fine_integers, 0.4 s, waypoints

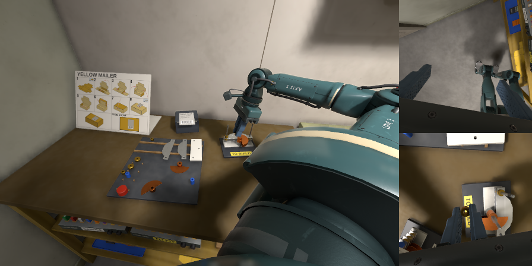R 307 -531 134, 13 17 -98, 80 -60 0, 14. L 402 421 359, 0 0 -100, 0 -100 0, 110. Base. Head -48 37. Camera 88 -65 499, 53 -59 -60, -74 -67 0
30723,-53121,13389,-27067,-13573,-2948,1370,40245,42061,35852,31411,-2,-4,11000,0,0,0,-8383,6447

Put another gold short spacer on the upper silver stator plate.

29799,-65357,13643,-28076,-11706,-2977,674,40238,42051,35864,31415,-3,-6,11000,4,5,4,-8379,6447
